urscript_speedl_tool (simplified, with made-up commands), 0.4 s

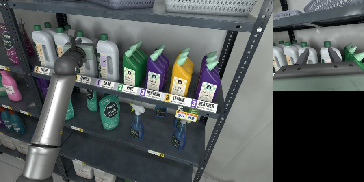R -204 220 726, 8 -11 99, 100 0 -8, 62. Base. Camera 1240, 2 54 84, 100 -3 0

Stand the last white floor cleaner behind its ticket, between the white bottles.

speedl(in_tool([0.019, 0.098, -0.119, -0.25, 0.01, -0.03]), a=5)
rq_move(112)
set_base([0.000, 0.000, 0.000])
